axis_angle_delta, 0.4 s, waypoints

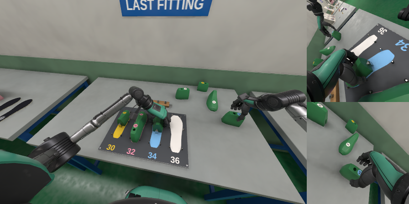R 543 -343 928, 0 0 -100, 100 -5 0, 66, tips 15 7 124, 21 88 126, 4 86 126, -12 87 121, -27 88 109. L 429 54 886, 5 0 -100, 1 100 0, 51, tips 16 -9 124, 21 -76 126, 4 -76 125, -12 -73 121, -27 -88 110. Base. Camera 116 16 1354, 70 15 -69, 19 -98 -1

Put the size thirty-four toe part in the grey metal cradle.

right position: 0.0 0.1 -2.7; rotation: 0.13 -0.72 -0.69 0.7; gripper: 5.3; thumb: 0.0 0.7 0.0; index: 0.0 -0.5 0.0; middle: 0.0 -0.8 0.0; ring: 0.0 -0.8 0.0; little: 0.0 -0.8 0.0
left position: 0.0 0.1 0.9; rotation: 0.30 0.01 0.95 0.3; gripper: 6.4; thumb: -0.1 0.7 0.0; index: 0.0 -1.1 0.0; middle: 0.0 -1.0 0.1; ring: 0.0 -1.2 0.0; little: 0.0 -0.9 -0.4
base: 0.0 0.0 0.0
